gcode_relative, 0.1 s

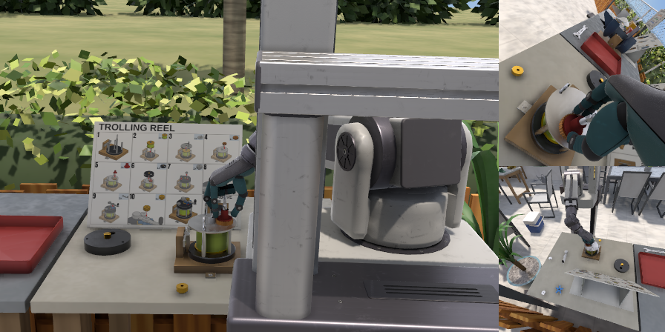R 505 286 129, 2 2 -100, -7 100 2, 28, tips 15 26 122, 24 68 124, 7 69 123, -9 30 73, -18 31 64. Base. Camera -747 208 621, 96 2 -29, 3 -100 3

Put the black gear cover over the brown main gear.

M100 (little) -0.4 0.7 1.7
